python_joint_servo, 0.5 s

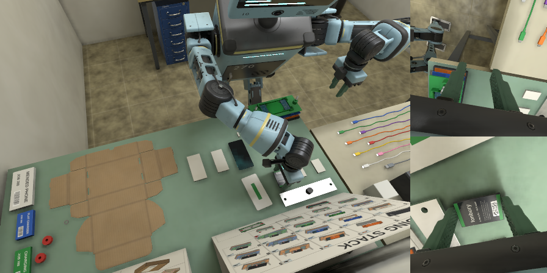R joints 127 2 -107 58 -75 80 -43, 609 -9 22, 0 0 -100, -99 -10 0, 65. L joints 145 65 -87 136 -65 100 -9, 338 262 172, 0 0 -100, 99 14 0, 36. Torso joints 365. Base. Camera 901 -342 867, -52 7 -85, 14 99 0
right.servo_j([2.216, 0.036, -1.867, 1.005, -1.307, 1.393, -0.748])
right.gripper.move(0.065)
left.servo_j([2.523, 1.137, -1.525, 2.367, -1.133, 1.738, -0.162])
left.gripper.move(0.036)
torso.move(0.365)
base.move(0.000, 0.000, 0.000)

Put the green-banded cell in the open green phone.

right.servo_j([2.303, 0.091, -1.856, 1.198, -1.274, 1.405, -0.780])
right.gripper.move(0.060)
left.servo_j([2.520, 1.138, -1.527, 2.370, -1.137, 1.735, -0.161])
torso.move(0.366)
